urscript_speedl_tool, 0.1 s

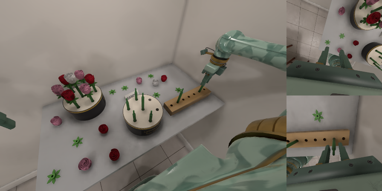R 338 390 435, -1 100 0, 78 1 63, 28. L -337 233 101, -4 100 5, 81 0 59, 34. Base. Camera 507, 0 76 65, 100 0 0

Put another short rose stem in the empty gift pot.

speedl(in_tool([0.000, 0.000, 0.000, 0.00, 0.00, 0.00]), a=5) # right
rq_move(237) # right
speedl(in_tool([0.000, 0.000, 0.000, 0.00, 0.00, 0.00]), a=5) # left
rq_move(175) # left
set_base([0.000, 0.000, 0.00])
